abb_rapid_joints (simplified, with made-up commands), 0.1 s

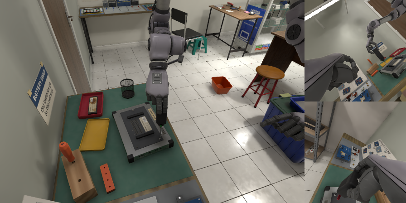R joints -20 6 123 -1 -67 15, 366 -301 251, -1 4 -100, 98 -17 -2, 35, tips 15 18 124, 22 68 125, 5 68 125, -12 43 56, -28 40 50. L joints 36 1 40 81 -89 -104, 533 37 243, 0 -68 -73, 0 73 -68, 0, tips 33 -78 95, 26 -110 121, 5 -40 64, -11 -38 59, -27 -36 55. Torso joints 713. Base. Camera 827 -393 688, -75 9 -66, 12 99 0
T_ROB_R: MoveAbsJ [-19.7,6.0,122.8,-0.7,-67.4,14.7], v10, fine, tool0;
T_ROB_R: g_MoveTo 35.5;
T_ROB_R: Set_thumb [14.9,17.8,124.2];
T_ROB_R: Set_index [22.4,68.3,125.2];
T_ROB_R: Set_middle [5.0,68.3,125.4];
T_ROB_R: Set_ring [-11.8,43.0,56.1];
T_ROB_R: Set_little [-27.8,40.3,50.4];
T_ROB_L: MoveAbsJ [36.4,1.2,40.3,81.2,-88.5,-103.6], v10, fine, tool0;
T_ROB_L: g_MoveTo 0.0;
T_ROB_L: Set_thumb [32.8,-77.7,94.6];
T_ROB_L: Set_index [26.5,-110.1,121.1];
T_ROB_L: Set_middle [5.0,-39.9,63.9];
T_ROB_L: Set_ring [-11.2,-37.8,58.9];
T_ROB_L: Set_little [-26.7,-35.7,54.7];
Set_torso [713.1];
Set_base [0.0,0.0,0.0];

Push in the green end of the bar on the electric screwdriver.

T_ROB_R: MoveAbsJ [-19.5,6.1,122.8,-0.7,-67.5,14.6], v20, fine, tool0;
T_ROB_R: g_MoveTo 20.9;
T_ROB_R: Set_thumb [20.1,61.2,108.1];
T_ROB_R: Set_index [20.4,46.0,117.5];
T_ROB_R: Set_middle [5.0,47.4,116.1];
T_ROB_R: Set_ring [-11.6,42.6,56.0];
T_ROB_R: Set_little [-27.5,39.9,50.8];
T_ROB_L: MoveAbsJ [36.5,1.2,40.2,81.2,-88.5,-103.6], v10, fine, tool0;
T_ROB_L: Set_thumb [32.8,-77.8,94.5];
T_ROB_L: Set_index [26.6,-110.7,121.3];
T_ROB_L: Set_middle [5.0,-39.5,64.4];
T_ROB_L: Set_ring [-11.0,-37.4,59.0];
